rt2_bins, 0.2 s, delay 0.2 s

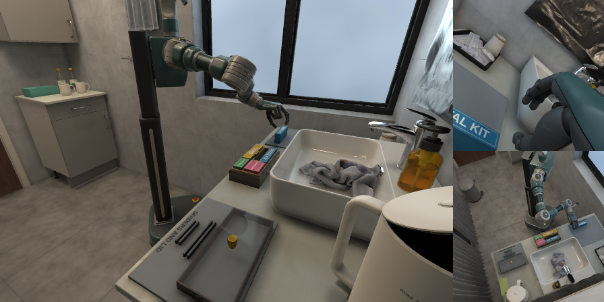R 501 -314 116, 31 -38 -87, 63 -61 49, 42, tips 15 18 124, 23 76 126, 7 75 126, -10 40 66, -22 39 59. Base. Camera -28 -1191 426, 26 87 -42, 96 -28 0

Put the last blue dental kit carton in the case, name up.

0 142 146 124 155 152 129 142 128 128 128 128 128 128 128 128 128 128 128 128 128 128 128 128 128 128
